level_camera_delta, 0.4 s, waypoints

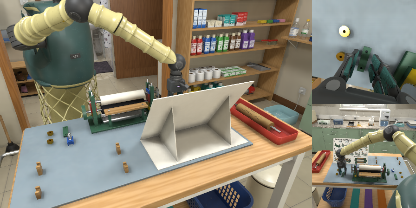R 102 539 1027, 0 100 0, -92 0 -39, 38. Base. Camera 1439, 0 46 89, 100 0 0

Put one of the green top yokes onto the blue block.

R499510501500500500500 B500500500
